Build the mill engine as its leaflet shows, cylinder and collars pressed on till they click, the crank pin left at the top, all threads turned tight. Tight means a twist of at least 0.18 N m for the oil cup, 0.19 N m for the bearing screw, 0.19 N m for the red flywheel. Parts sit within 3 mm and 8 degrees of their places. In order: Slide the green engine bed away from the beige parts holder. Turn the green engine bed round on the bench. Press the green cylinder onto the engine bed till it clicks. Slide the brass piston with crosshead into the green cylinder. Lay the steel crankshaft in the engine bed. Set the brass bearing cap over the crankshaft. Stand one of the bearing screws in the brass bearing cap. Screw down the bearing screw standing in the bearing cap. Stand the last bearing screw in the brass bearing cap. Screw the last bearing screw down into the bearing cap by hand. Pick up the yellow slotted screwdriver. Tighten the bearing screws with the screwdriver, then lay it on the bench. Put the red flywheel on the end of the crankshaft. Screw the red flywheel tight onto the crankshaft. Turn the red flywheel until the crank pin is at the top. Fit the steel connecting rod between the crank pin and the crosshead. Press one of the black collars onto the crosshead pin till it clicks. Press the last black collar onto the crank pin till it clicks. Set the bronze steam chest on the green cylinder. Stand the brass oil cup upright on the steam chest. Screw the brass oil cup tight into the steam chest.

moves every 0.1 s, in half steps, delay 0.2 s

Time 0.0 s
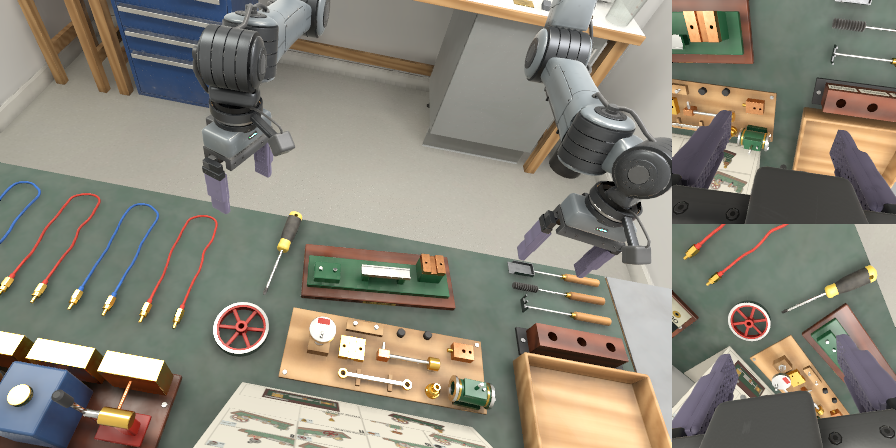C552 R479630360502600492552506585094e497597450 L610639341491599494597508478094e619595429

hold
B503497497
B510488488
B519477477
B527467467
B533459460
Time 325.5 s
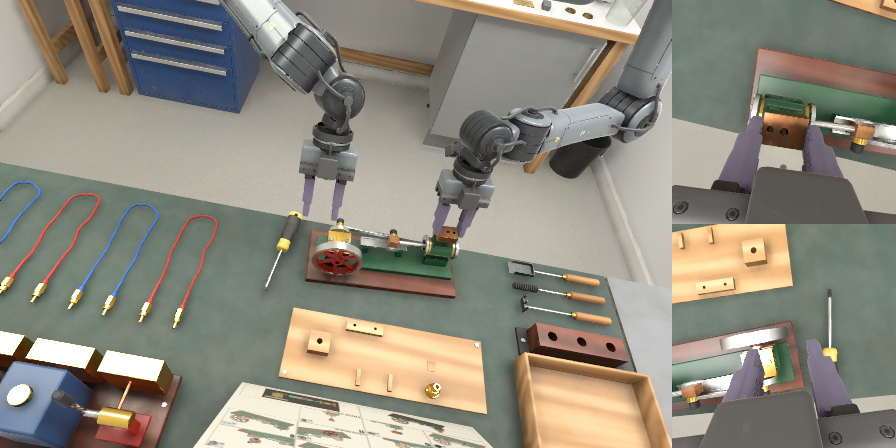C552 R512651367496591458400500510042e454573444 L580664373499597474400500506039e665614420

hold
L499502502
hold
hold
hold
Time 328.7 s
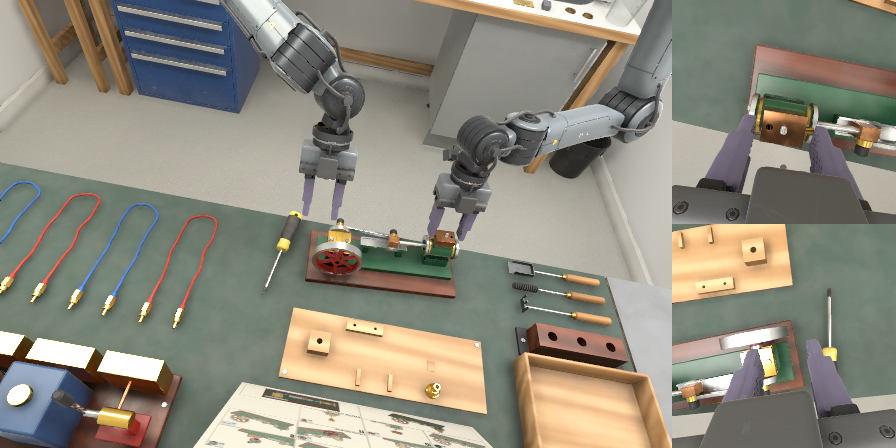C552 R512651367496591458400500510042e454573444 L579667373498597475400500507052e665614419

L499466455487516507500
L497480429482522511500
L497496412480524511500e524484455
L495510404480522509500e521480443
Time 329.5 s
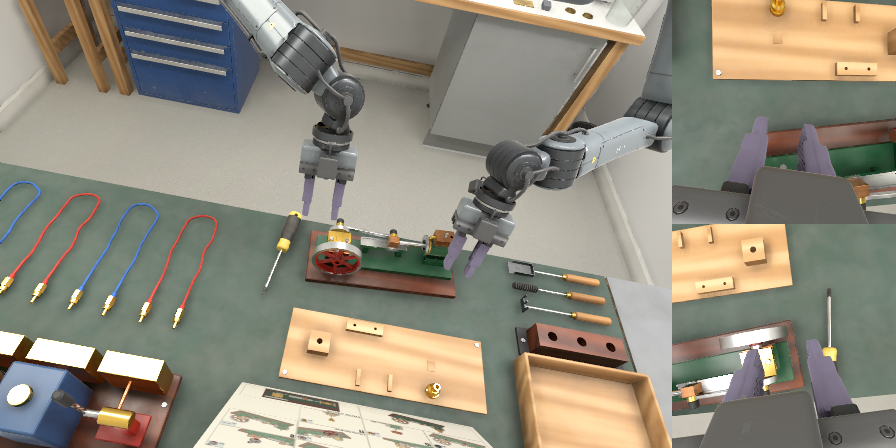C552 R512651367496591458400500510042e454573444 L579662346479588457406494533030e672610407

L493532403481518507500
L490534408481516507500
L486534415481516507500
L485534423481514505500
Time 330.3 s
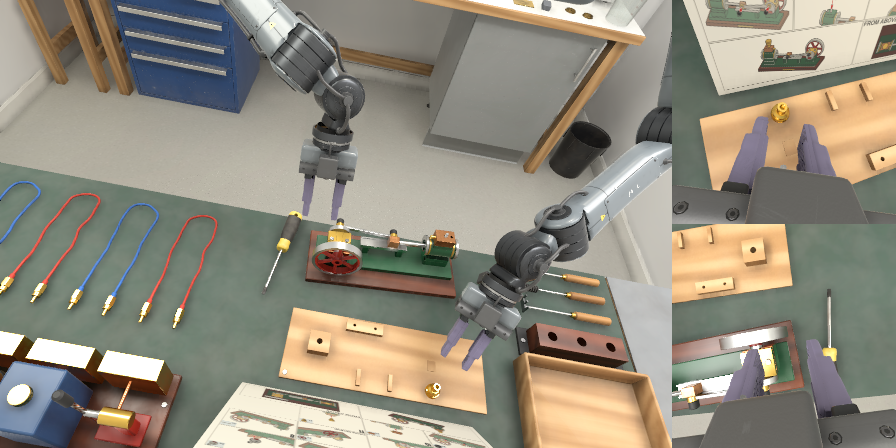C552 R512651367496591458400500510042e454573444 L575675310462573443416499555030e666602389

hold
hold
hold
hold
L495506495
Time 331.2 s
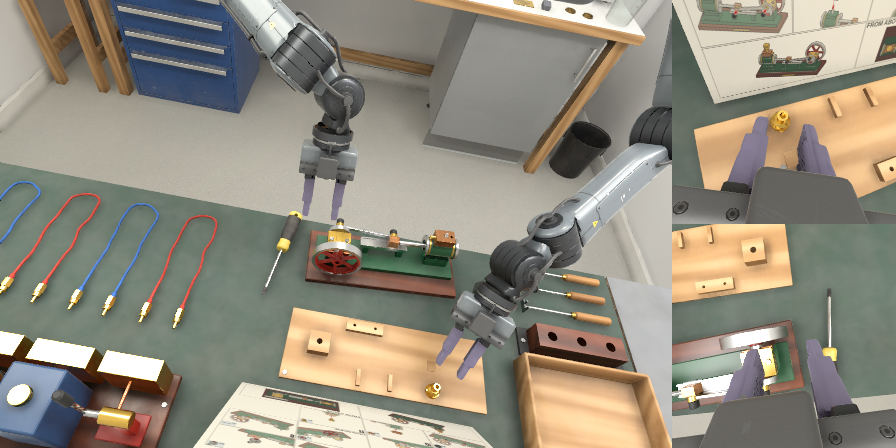C552 R512651367496591458400500510042e454573444 L573679306460571442417500556030e662602388

L485526479
L491516488
L497508495
L500504498
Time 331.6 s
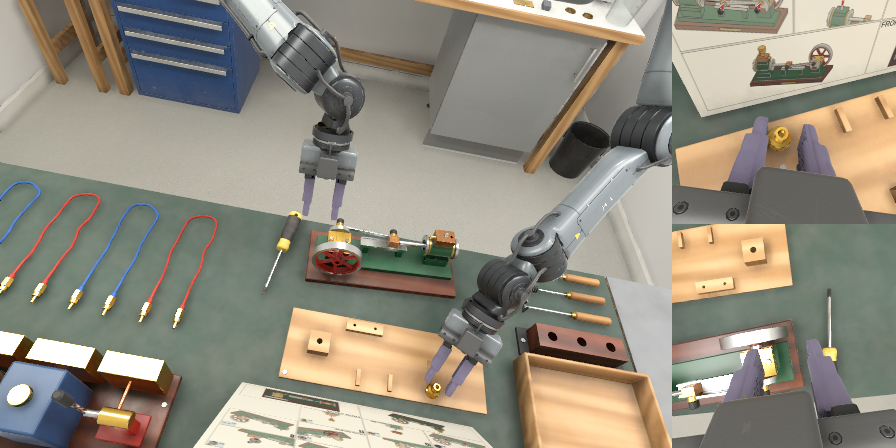C552 R512651367496591458400500510042e454573444 L569685301460570441417500556030e651601386

hold
hold
L502500500500498500470
hold
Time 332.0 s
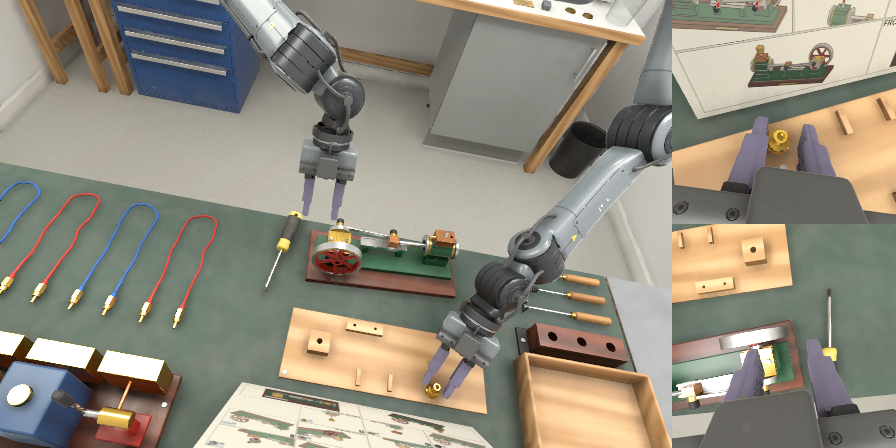C552 R512651367496591458400500510042e454573444 L569686301460570441417500556030e649601385

hold
hold
hold
hold
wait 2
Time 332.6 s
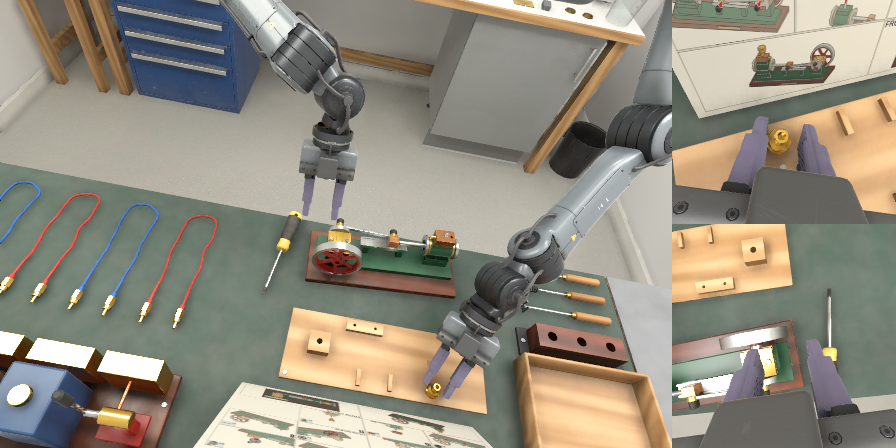C552 R512651367496591458400500510042e454573444 L569686301461570441417500555030e649601385

hold
hold
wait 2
R502496501500486502500 L500494500
R507490502499468506500 L500486500502500501500
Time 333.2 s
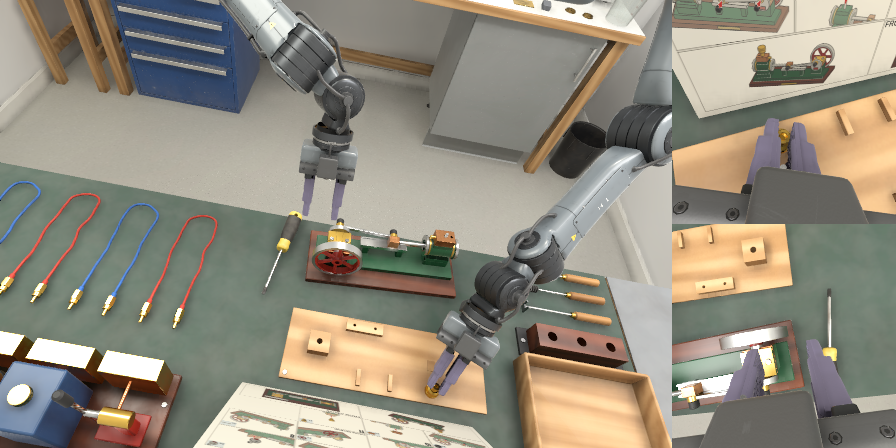C552 R512651367496591458400500510042e454573444 L569686301461570441417500555012e649601385

R515484503498446511500 L502474508506496509500e533500498
R523478503497426515500 L508462517511490520500e552506510
R530478503496416517500 L519456535522482538500e572516534
R533480502492412518500 L527452551532476554500e583522554
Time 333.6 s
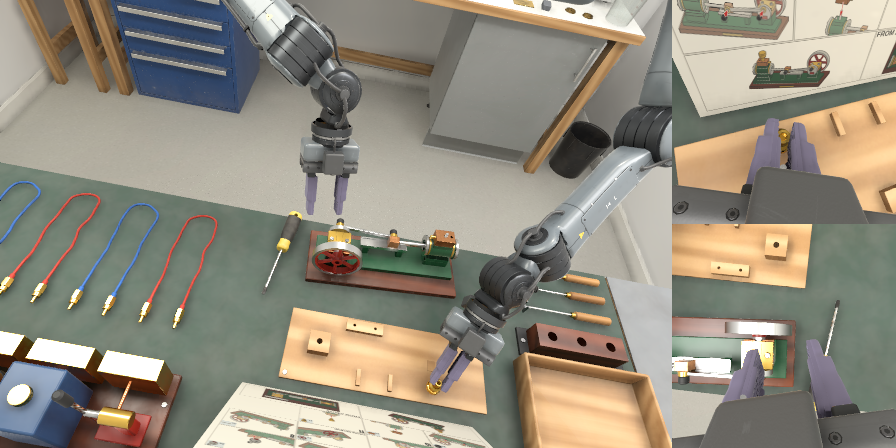C552 R514648368503590457402494479042e452569444 L569682302459570442416494553012e652601385

R541482498488410517500 L534452564537474561500e584522566
R543482498486410518500 L535452568542474564500
R544484495482412519500 L536452572548474560500
R546486493478412518500 L536452573552476560500
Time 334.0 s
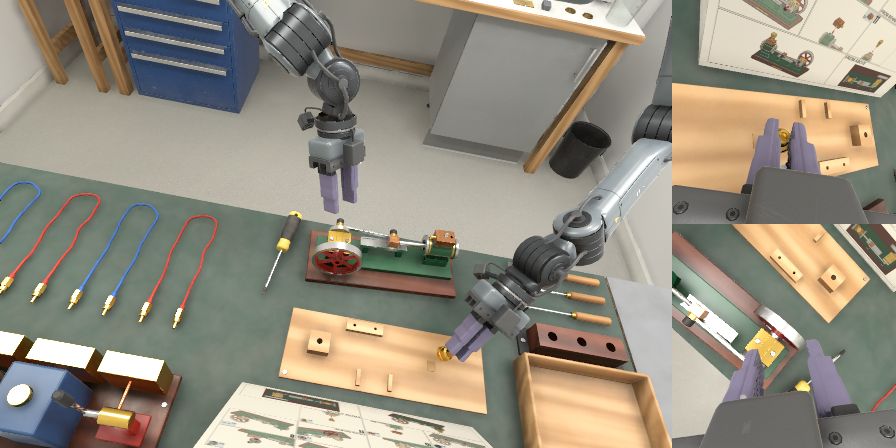C552 R522644368520589459439478424042e450564443 L576671314441563449419450531012e669605396

R550486492473412517500 L537452575555480559500
R550486492469414516500 L535454578559482556500e552498561
R550488492464416515500 L533454578565484554500e547494557
R550490492463418515500 L530456579569486555500e536494555
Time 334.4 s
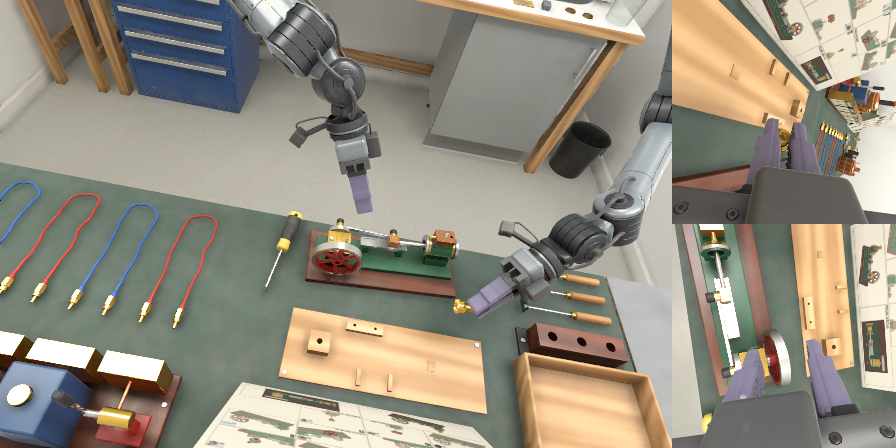C552 R533641367535585461501458409042e450565441 L584661330424551460448415491012e682607412

R551490492460420514500 L524458574572490552500
R551490492458420514500 L518462568573492548500
R551490490454420513500 L505470554574496544500
R553492491449422512500 L494478543569500539500
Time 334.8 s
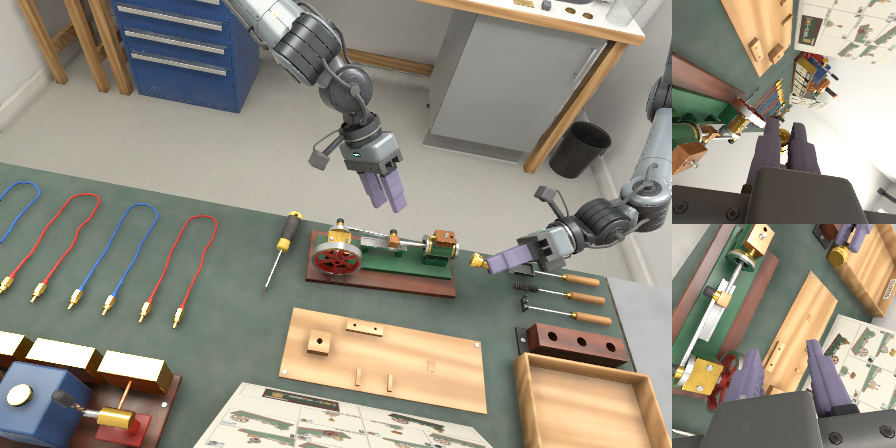C552 R544638365550579464555439443042e452568438 L590651347410534475486420442012e691606425

R551494490445424511500 L490484525554502528500
R553494489443426510500 L489492515535502516500
R551494490440430508500 L493498506516500508500
R550496492440432508500 L498500500505500503500
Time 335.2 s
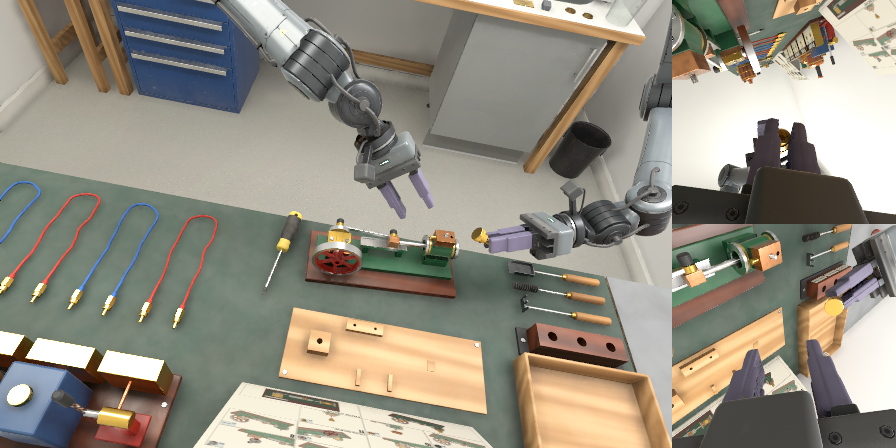C552 R556637363564570469576435509042e455573434 L589646355403519486503452412012e689607428

R549498490436434507500
R547500489434436506500
R543502492433440504500
R539504492437446503500
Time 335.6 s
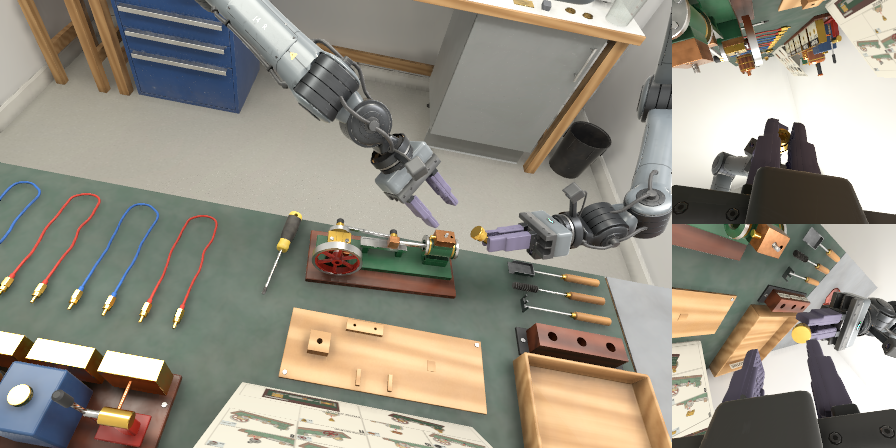C552 R567636361576560474557459571042e459578429 L588646355402518487504457410012e688608427

R530504495451460502500
R518502498467476500500
R508502498484488500500
R502500500494496501500
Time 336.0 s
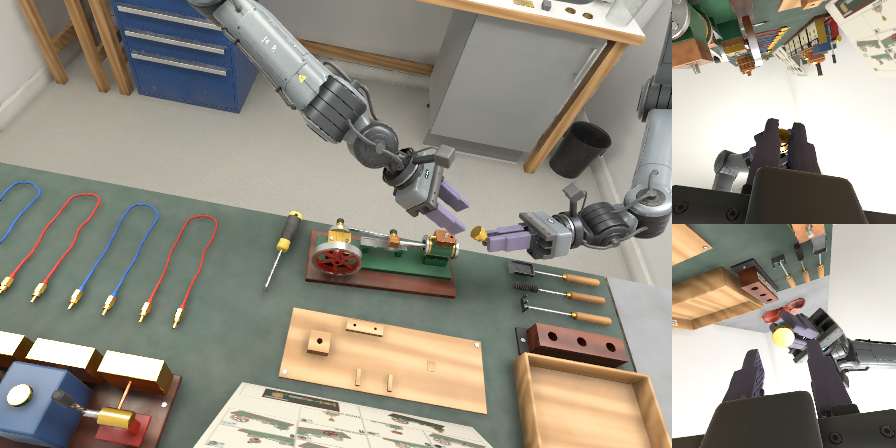C552 R574637360583551479527495596042e463581424 L588646355402518487504456410012e688608427

hold
hold
R510508498
R519514493
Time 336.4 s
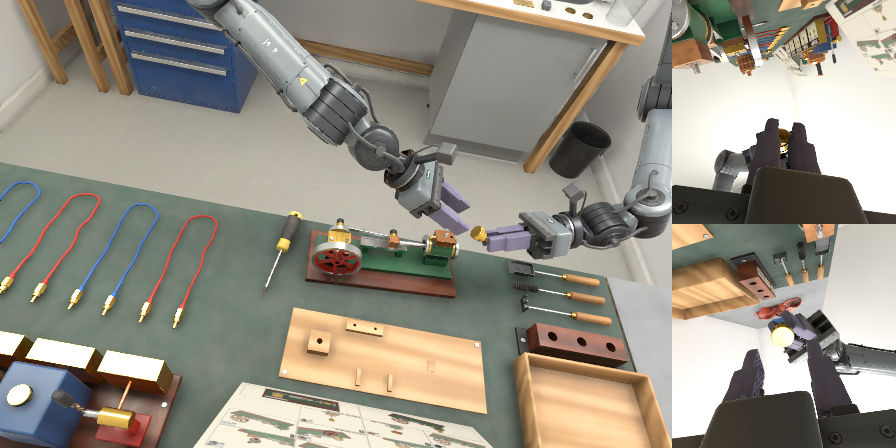C552 R575637359584550479524500597042e464582424 L588646355402518487504456410012e688608427

R527518491502502500500
R529518491502504501500
R525516492500502502500
R519512493
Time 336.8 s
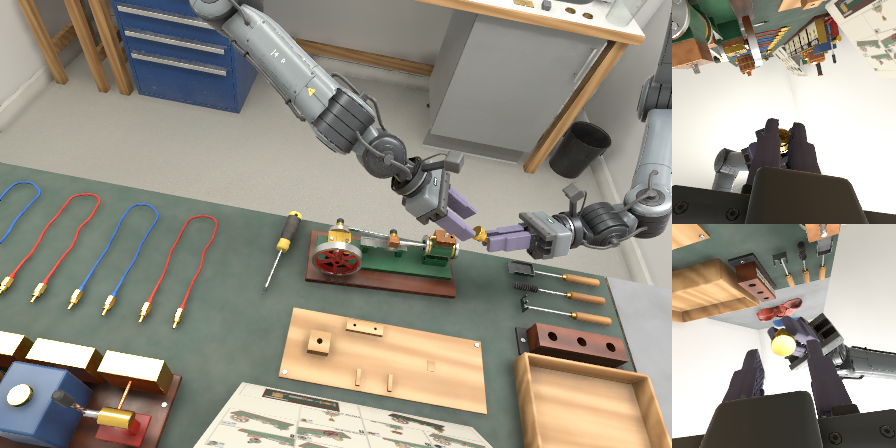C552 R579640358584550479525499597042e466585422 L588646355402518487504456410012e688608427

R511508495
R508506498
hold
hold
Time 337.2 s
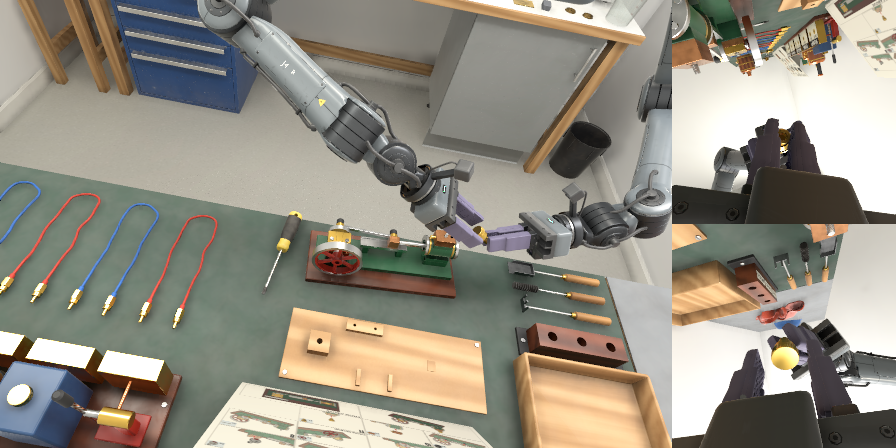C552 R583642357583551478525500597042e470588420 L588646355402518487504456410012e688608427

R500500500500500500460
R502500500500500500460
R502500500500500500460
hold
R500500500500500500464
hold
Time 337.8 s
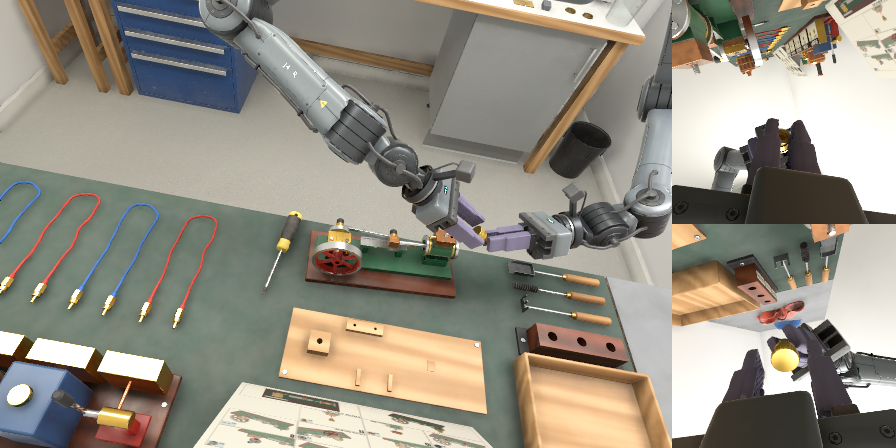C552 R584643357583551478525500597036e471588420 L588646355402518487504456410012e688608427

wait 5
L499500502500500500518
hold
hold
R500500500
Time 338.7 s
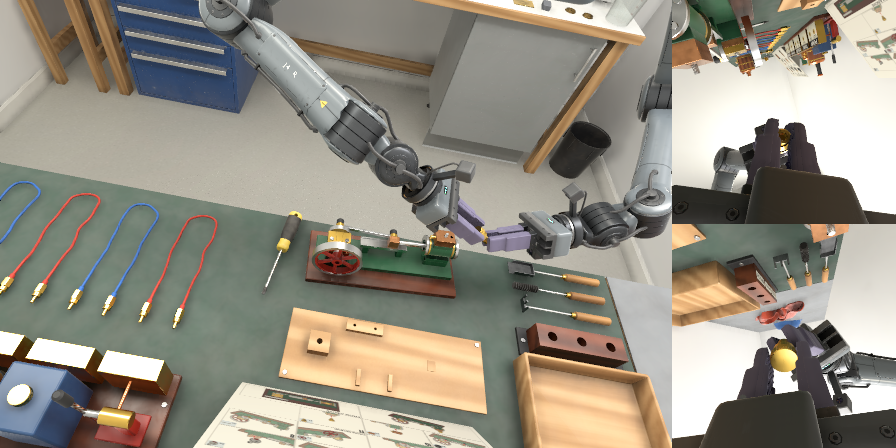C552 R584643357583551479525500597024e471588420 L588646355402518487504456410012e688608427

hold
hold
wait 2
L510498500
L521496501
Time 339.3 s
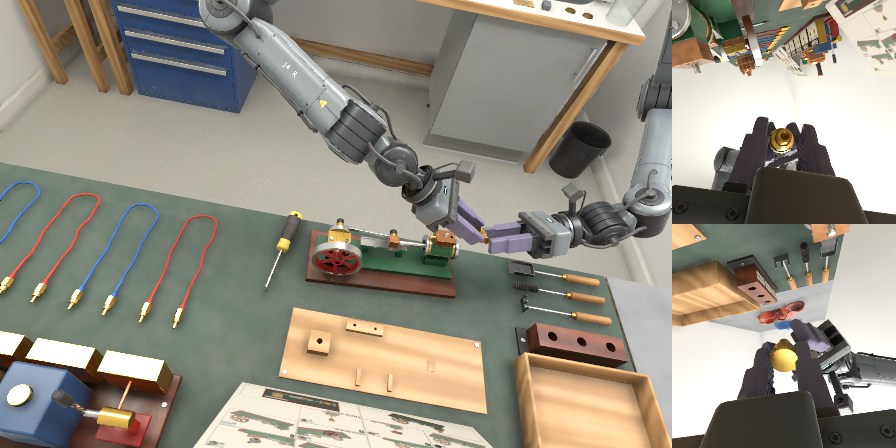C552 R584643357583551478525500597024e471588420 L588646356402518487504456410030e688608427

R498498500499498504500 L536494504
R497498503495496512500 L548492505
R492502510488488526500 L561492506
R490506517483478539500 L569490506
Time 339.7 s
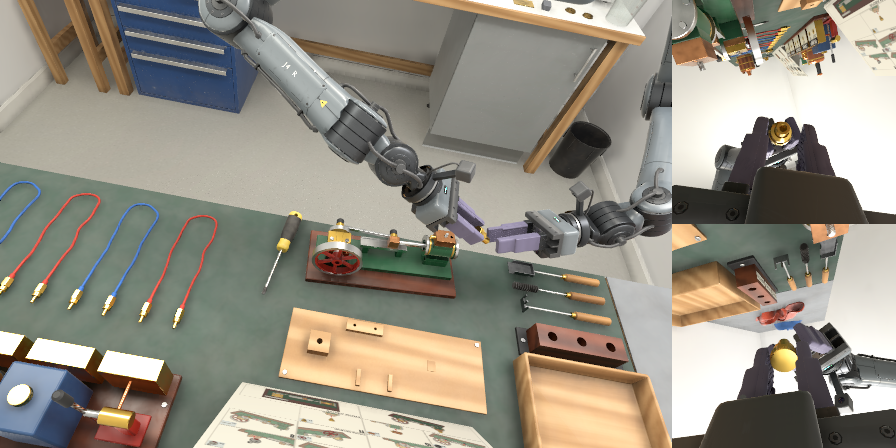C552 R584643357583551479525500597024e470588419 L591646356402518487504456410030e691607429

R489512521479470550500 L573490503
R492518527481464558500 L568492502
R495522532484458560500 L552494502
R497524532487456557500 L532496503
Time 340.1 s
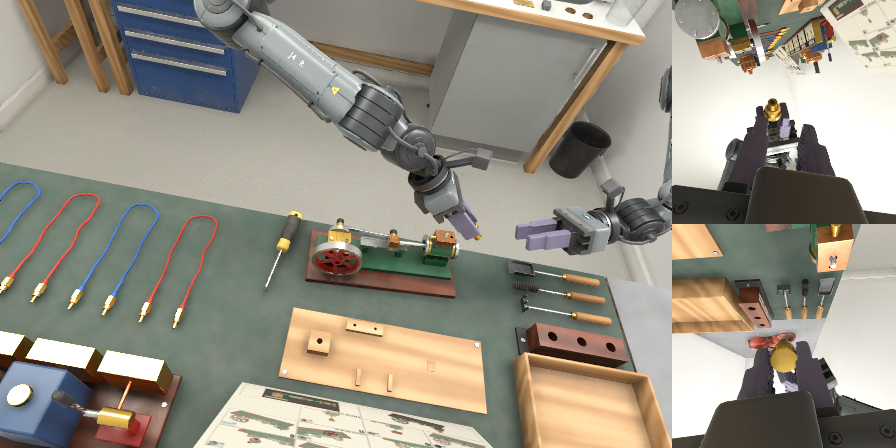C552 R581644360569570482508517598024e471584413 L607644357402518487504456410030e699602432

R497528532491452556500 L513498503
R499528531495450557500e596474394
R498528527501450553500e608448385
R495528520504454549500e612434395
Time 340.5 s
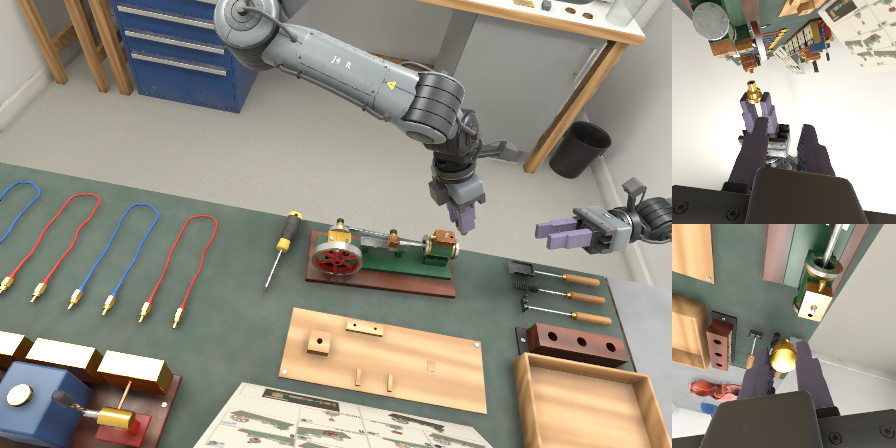C552 R580650367538592491466523591024e483582395 L615643358402518487504456410030e703599433

R493522512505466538500e595444425 Le505496495
R496514507504478524500e567458455
R499506504503488512500 L500500500
R499502502
